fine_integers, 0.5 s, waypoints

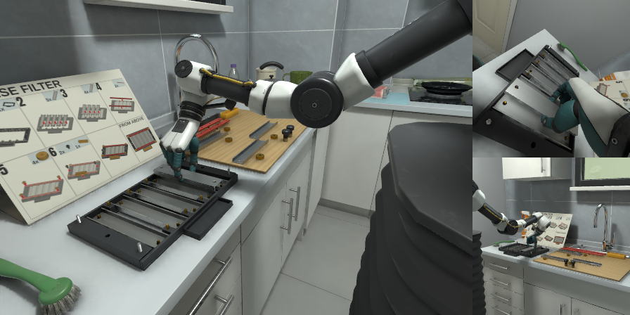R 580 -141 39, 0 3 -100, 6 100 3, 20, tips 16 22 124, 15 69 125, 7 45 62, -10 43 56, -22 41 51. Base. Camera 211 340 359, 39 -82 -43, -91 -42 -2
58027,-14090,3881,-865,-31380,-441,1993,1579,2207,12433,1541,6929,12533,671,4471,6239,-999,4291,5568,-2174,4134,5128,0,0,0

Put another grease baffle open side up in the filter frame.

58104,-14069,2535,-805,-31386,-560,480,1579,4207,11933,1770,5020,12012,669,4473,6230,-1016,4277,5559,-2135,4133,5138,-1,-2,1
